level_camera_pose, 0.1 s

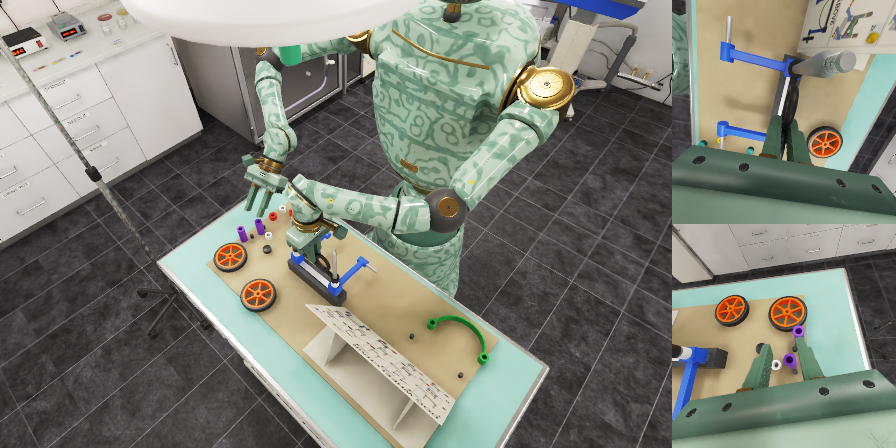R -251 843 722, -39 70 -60, -84 0 55, 33. L -73 815 546, 4 100 -6, -68 -2 -73, 9. Base. Camera 958, -2 78 62, 100 2 0
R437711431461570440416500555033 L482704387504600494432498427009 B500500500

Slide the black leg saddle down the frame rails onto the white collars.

L482705387503600494432498427000
